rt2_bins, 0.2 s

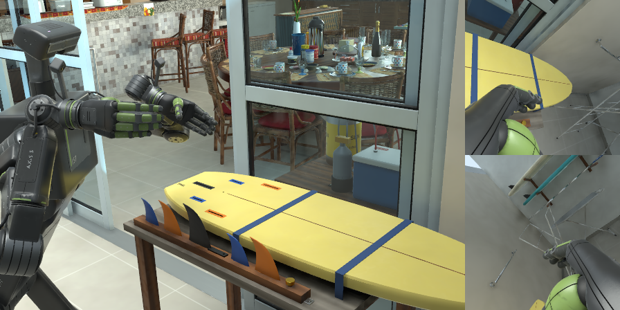R 409 -337 1354, 85 51 -13, 52 -85 10, 96, tips 15 -12 123, 21 106 124, 4 106 125, -13 107 122, -28 104 102. L 443 29 1223, 53 -81 -26, -71 -59 38, 96, tips 15 12 123, 21 -106 124, 4 -106 125, -13 -107 122, -28 -104 102. Base. Camera 705 -1408 1630, -11 94 -33, 99 10 -5

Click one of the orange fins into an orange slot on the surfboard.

0 128 128 128 128 128 128 0 128 128 128 128 128 128 128 128 128 128 128 128 128 128 128 137 125 112 140 130 128 25 128 119 129 128 138 129 128 138 128 128 138 128 128 135 132 128 128 128
